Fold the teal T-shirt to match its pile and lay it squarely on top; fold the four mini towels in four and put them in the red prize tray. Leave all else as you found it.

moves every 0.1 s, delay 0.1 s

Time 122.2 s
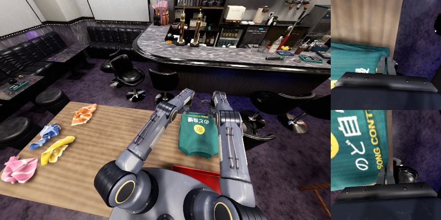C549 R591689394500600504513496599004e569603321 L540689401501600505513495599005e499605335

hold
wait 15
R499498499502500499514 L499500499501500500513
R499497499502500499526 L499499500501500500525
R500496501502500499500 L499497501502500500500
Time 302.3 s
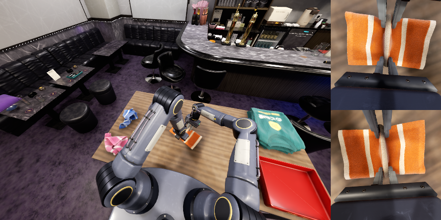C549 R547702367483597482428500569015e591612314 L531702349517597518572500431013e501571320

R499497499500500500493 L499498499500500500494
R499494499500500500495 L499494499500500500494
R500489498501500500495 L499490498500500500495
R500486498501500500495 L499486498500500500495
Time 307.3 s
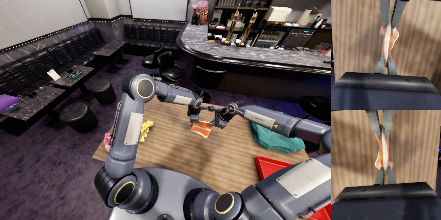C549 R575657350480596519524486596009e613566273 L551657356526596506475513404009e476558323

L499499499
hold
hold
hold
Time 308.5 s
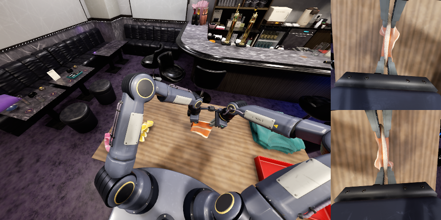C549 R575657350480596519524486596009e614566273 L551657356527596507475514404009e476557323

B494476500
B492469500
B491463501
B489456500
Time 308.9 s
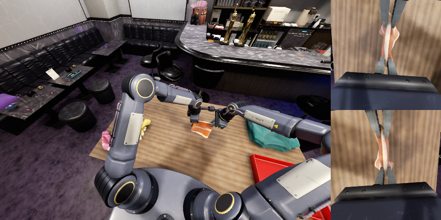C549 R575656350480596519524486596009e614566273 L551657356527596507475514404009e477557323

B488451500
B487445500
B486441501
L499500500 B484436501
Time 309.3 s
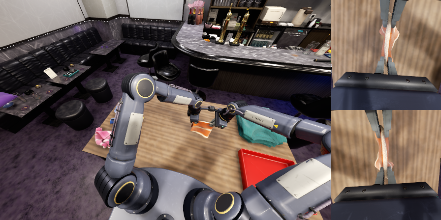C549 R575656350480596519524486596009e613566273 L551657356527596507475514404009e476557323

B483433500
B483429500
B482426500
B482426501
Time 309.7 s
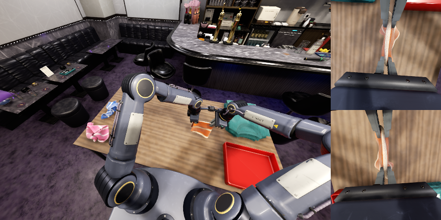C549 R575656350480596519524486596009e614566273 L551657356527596507475514404009e477557323

B481425501
B482427501
B482427500
B482427500
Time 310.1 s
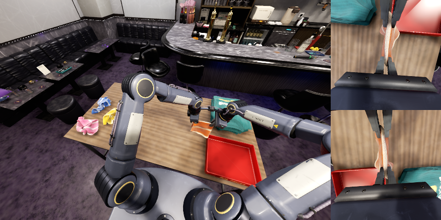C549 R575657350480596519524486596009e613566273 L551657356526596507475514404009e476557323

B482428500
B483432501
B485437500
B486439500
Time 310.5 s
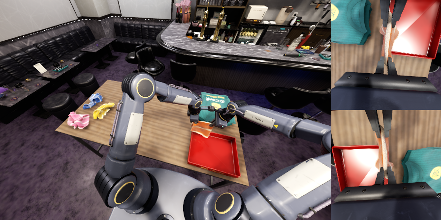C549 R574657350480596519524486596009e612566274 L551657356526596507475514404009e475557323

B486443500
B487450501
B489457501
B491462500
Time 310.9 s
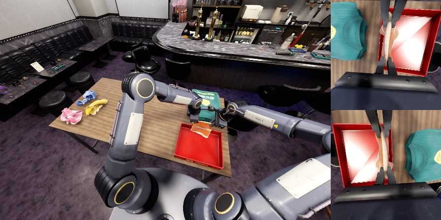C549 R574657350480596519524486596009e612566274 L551657356526596507475514404009e475557323

B493468500
R500500499 B494476500
B496483500
B497490500
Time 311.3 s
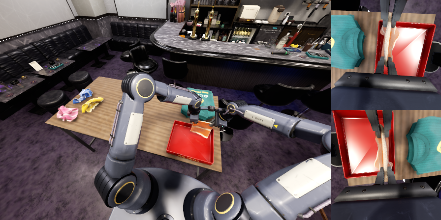C549 R574657350480596519524486596009e612566274 L551657356526596507475514404009e475557323

hold
hold
hold
hold
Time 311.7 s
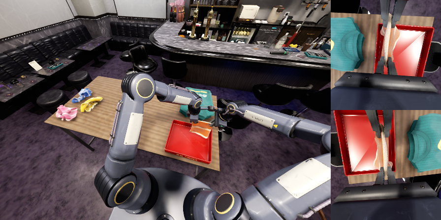C549 R574657350480596519524486596009e613566274 L551657356526596507475514404009e476557323

hold
hold
hold
hold
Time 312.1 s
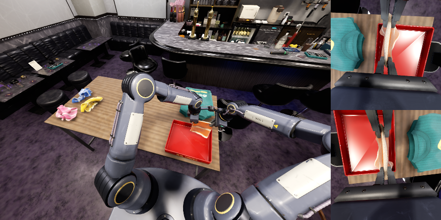C549 R575657350480596519524486596009e613566273 L551657356526596507475514404009e476557323

hold
hold
hold
hold
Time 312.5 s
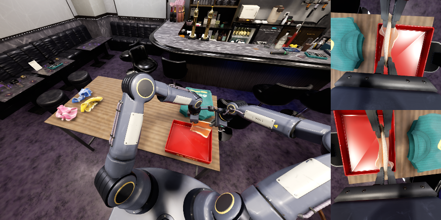C549 R575657350480596519524486596009e613566273 L551657356526596507475514404009e476557323

hold
hold
hold
hold
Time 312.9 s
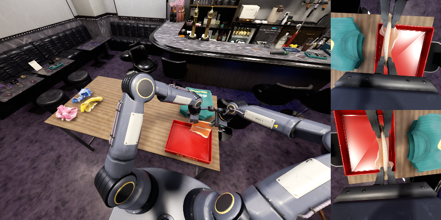C549 R575657350480596519524486596009e613566273 L551657356526596507475514404009e476557323

hold
hold
hold
R500501499502501499500 L500501499502501499500
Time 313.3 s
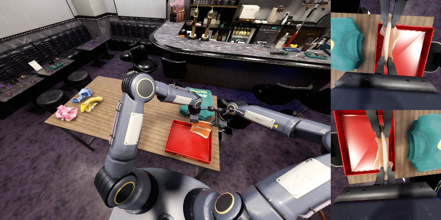C549 R575657350480596519524486596009e613566273 L551657356526596507475514404009e476557323

R500503498505501499500 L500502498505501499500
R500505497508500498500 L500505497508500498500
R501506497510500497500 L501506496511500497500
R501507497511500497500 L501507496512500497500
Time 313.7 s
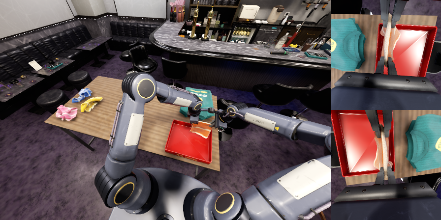C549 R575658349482595525524480595009e613565272 L551658355528595512475519405009e477556321

R501507497512500497500 L501507496512500497500
R501507497512500497500 L501508497512500497500
R500507497512500497500 L500508497512500497500
R500507497512500497500 L499507496511500497500
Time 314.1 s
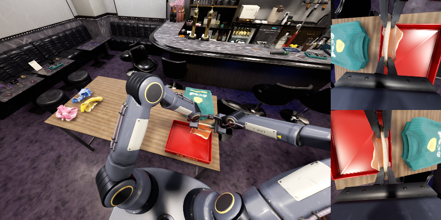C549 R576661349486591539523465591009e611561269 L552662354532591527476535409009e485552313

R499507496511500497500e484487506 L498507496511500497500
R497507494508500498500e505505500 L498506497510500497500
R496508495507499498500e535533490 L499506497509500498500
R498506498509499498500e557560479 L499505497508499498500
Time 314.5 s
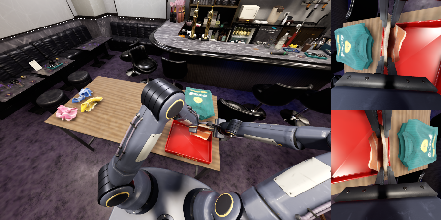C549 R576665347488585551521452585009e608558270 L552665353535585540478549415009e499551299

R501503500511500498500e557573474 L499506497509499498500
R501503499512501497500e548578474 L498507497511499497500
R500505498513501497500e535575477 L498508496512500497500
R499506498513501497500e524569480 L498506497512500497500
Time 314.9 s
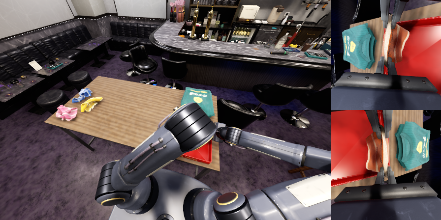C549 R575668346490579561519441579009e628584261 L552668352538578550480559422009e515557281

R498505498510500497500e514554485 L498505498510500498500
R498504498508500498500e508541487 L498505498508500498500
Re503522493 L498502499
R498501499502500499500
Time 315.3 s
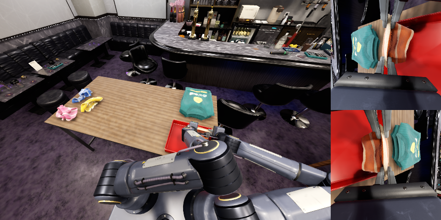C549 R575670346493570571518430570009e635606255 L552670351540570560482570431009e527570265

hold
R499500499
hold
hold
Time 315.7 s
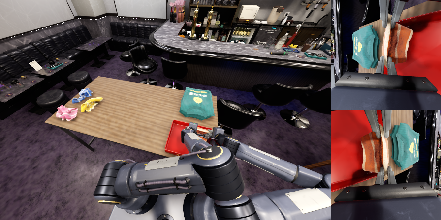C549 R575671345494569572517429569009e635609255 L552671351540569560482571431009e528572264

hold
hold
hold
hold
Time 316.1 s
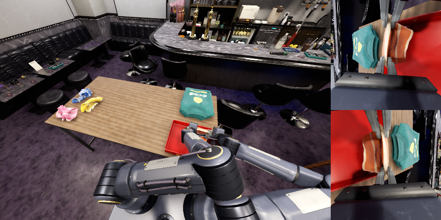C549 R575671345494569572517429569009e635609254 L552671351540569560482570431009e528572264

hold
hold
hold
hold
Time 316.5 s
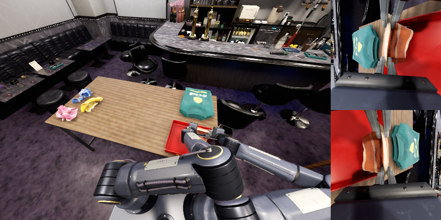C549 R575671345494569572517429569009e635609254 L552671351540569560482570431009e528572264

hold
hold
hold
hold
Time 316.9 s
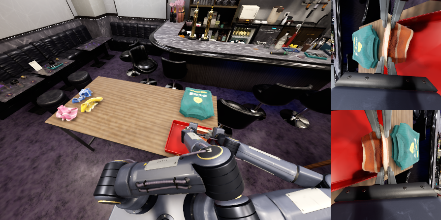C549 R575671345494569572517429569009e635609254 L552671351540569560482570431009e528572264

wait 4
R498500497e501508496 L498500497
R498502494501499500500e501514492 L497502494
R497505490e503521489 L497505490
R497506488e501527486 L497506488501499500500
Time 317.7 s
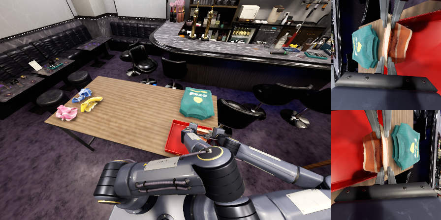C549 R575671344493569572517430569009e636610253 L551671350540569560482570431009e528572263

R496508487e501532484 L496508487
R496507487e499532484 L495507488
R495508487500500500500e498528486 L495509488499500500500
R496508488499500500500e498523487 L496509488
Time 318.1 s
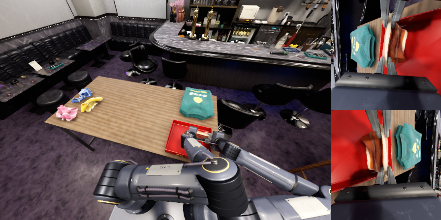C549 R574674340493569572517429569009e636622247 L550674346540569561483571431009e530576258

R496509488498500500500e497524487 L496510488498500500500
R497510488498500500500e495525487 L496510488498500500500
R496511489497500501500e496520489 L496511489497500501500
R497512490496500501500e496516492 L497512489496500501500
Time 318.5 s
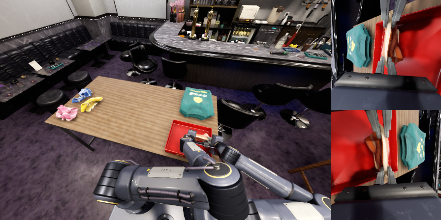C549 R572678335493570571517431570009e635632242 L549679341540571559483569429009e531578256

R497513490495500501500e496515493 L497512490494500501500
R497513490494500501500e497511496 L497512491494500501500
R496514491493500502500e499504500 L497514491493500502500
R497514492492500502500e500500503 L497515492493500502500
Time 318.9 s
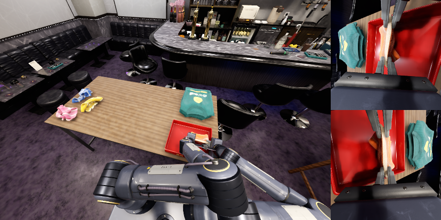C549 R571684331491575566519437575009e634638240 L548684337538575554482563425009e531577259

R497515493492500502500e501497505 L497515493492500502500
R497515493491500502500e501496508 L497515493491500502500
R498515495490500502500 L497515494490500502500
R498514495490500502500 L498514495490500502500
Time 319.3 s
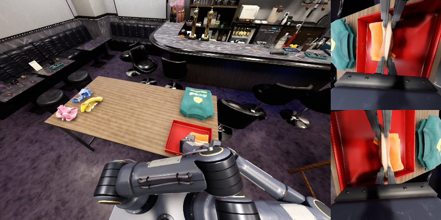C549 R571690328489581557520445581009e634638241 L547690334536581546480554419009e530575267

R498513497490500502500 L498513496490500502500
R499511497491500502500 L499511497491500502500
R499508498492500502500 L499508498492500502500
R499505498494500502500 L499505499494500502500
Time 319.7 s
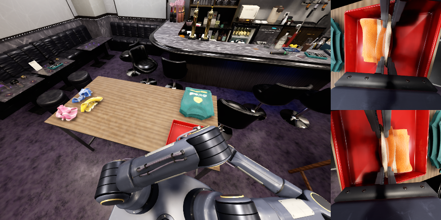C549 R570696327486588546522458588008e634636246 L547696333534588534479543412009e527572281

L499503499
hold
hold
hold
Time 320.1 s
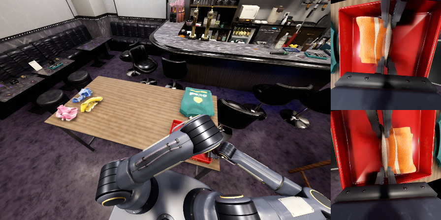C549 R570697327485590541523462590008e634634248 L547697333532590530478538410009e524571288

R499496500 L498497500
R499491500500500499500 L498493500
R499485500 L499487500501500500500
R499481501501500499500 L499482501501501499500
R499479501501500499500 L499479501501501499500
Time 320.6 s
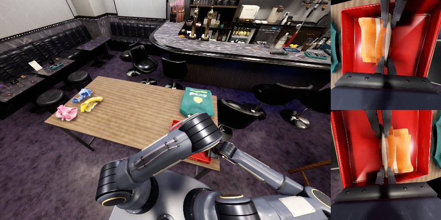C549 R570694327486590542522462590008e634632248 L547694333532590530478538410008e522568287

R499478503502500499500 L499478503501500499500
R500478504 L500479504502500500500
R500479504501500500500 L500479505
R501480506501500500500e501492502 L500480506501500500500
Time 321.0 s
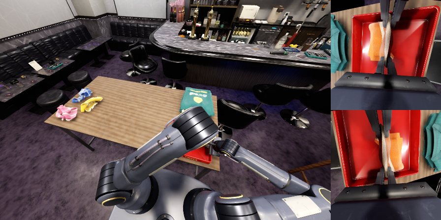C549 R571684328487589544522459589008e636625250 L547685334533589532477541411008e516560287

R501480508e501493503 L501480508501500500500
R502481509501500499500e500491506 L502481509502500499500
R502481511502500499500e500488507 L502481511
R502483512 L502483512502500499500
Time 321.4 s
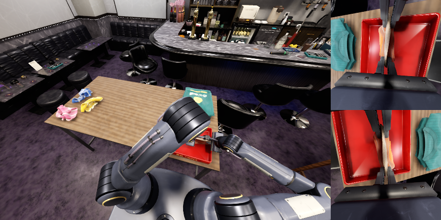C549 R572678331487588545522458588008e636623251 L548678337534588533478542412008e511555289

R502485514502500500500 L503485514
R503487516 L503487516502500500500
R503489517502500499500 L503489517
R504490518 L504490518502500499500
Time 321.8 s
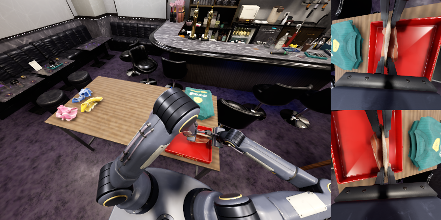C549 R573672337487587547522456587008e636619254 L549672343534587535478544413008e504552294

R504491518502500499500 L504492519
R504493519 L504493519502500499500
R504495519502500500500 L503495519
R504497520502500499500e498504510 L504497519502500500500
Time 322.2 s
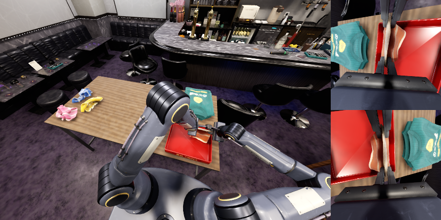C549 R575669345488587549521454586008e635617259 L551669351535586537478546414008e500552301

R504498520503500499500e497507510 L504498520503500500500
R504500520 L504501520503500499500
R504502519503500499500 L504502520503500499500
R503503515 L503503516
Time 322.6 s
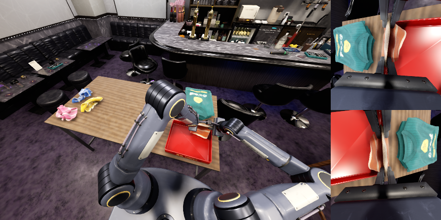C549 R577668353488585551521452585008e633618263 L553669359535585539478548415008e499555306

R502502511 L502502511
R500500506 L500500505501500499500
R499499501501500500500
R499499499 L499499499
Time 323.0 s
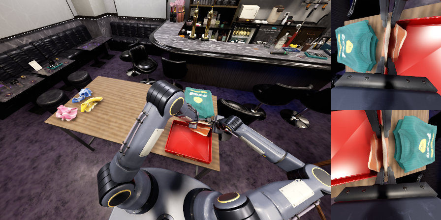C549 R578670358489585552521451585008e633619266 L555670364535584540479549416008e499557309

hold
hold
hold
hold
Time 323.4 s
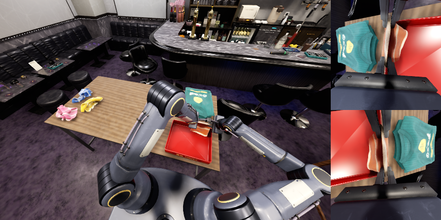C549 R578670358488584552521451584008e633619265 L555670364536584540479549416008e499557309

hold
hold
hold
hold
